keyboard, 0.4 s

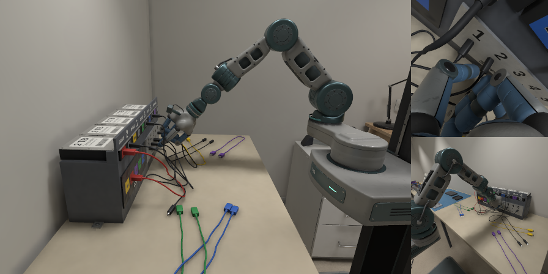R -152 340 910, -68 73 2, 4 1 100, 8, tips 0 -13 157, -23 0 95, 0 14 158, 16 0 125. Base. Camera 434, 1 33 95, 100 -3 0

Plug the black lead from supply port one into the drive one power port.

> d66 r16
